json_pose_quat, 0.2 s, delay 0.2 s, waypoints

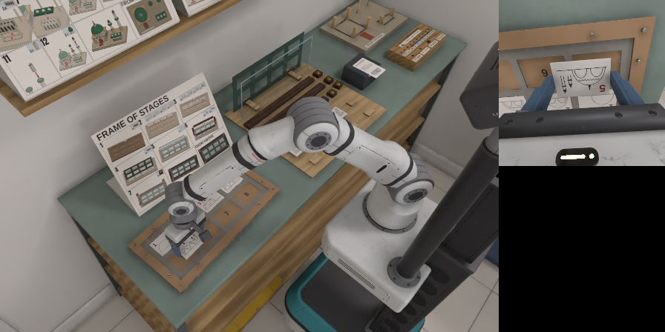R 421 495 67, 0 0 -100, -7 100 0, 81. Base. Camera -80 797 1129, 42 -46 -78, -72 -69 2
{"arm": {"position": [0.421, 0.495, 0.067], "rotation": [0.001, 0.037, -0.999, 0.002], "gripper": 0.081}, "base": [0.000, 0.000, 0.000]}

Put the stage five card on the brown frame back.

{"arm": {"position": [0.423, 0.522, 0.039], "rotation": [0.000, 0.037, -0.999, -0.002], "gripper": 0.076}}
